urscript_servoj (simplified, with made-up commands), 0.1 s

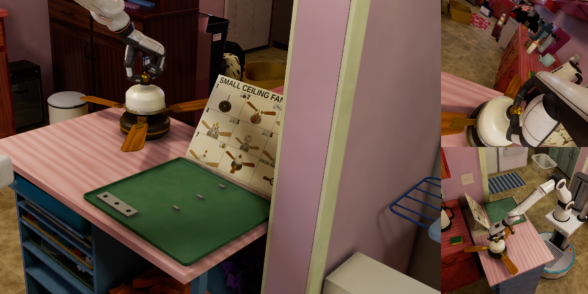R joints 11 26 94 -39 33 38, 740 -170 183, 1 0 -100, 82 -58 0, 8, tips 20 45 153, 26 86 155, 9 64 89, -14 61 80, -31 59 73. Torso joints 564. Base. Camera -764 -1047 765, 84 33 -42, 39 -92 6
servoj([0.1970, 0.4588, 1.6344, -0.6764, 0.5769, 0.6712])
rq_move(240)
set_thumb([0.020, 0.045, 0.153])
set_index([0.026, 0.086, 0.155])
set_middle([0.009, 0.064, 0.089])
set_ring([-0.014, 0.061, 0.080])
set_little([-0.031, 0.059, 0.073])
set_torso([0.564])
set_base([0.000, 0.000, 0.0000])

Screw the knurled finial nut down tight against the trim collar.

servoj([0.1495, 0.4944, 1.5943, -0.8770, 0.7375, 0.9545])
rq_move(255)
set_thumb([0.028, 0.062, 0.147])
set_index([0.028, 0.070, 0.148])
set_middle([0.009, 0.063, 0.090])
set_ring([-0.015, 0.061, 0.080])
set_little([-0.030, 0.059, 0.073])
set_base([0.000, 0.000, -0.0001])
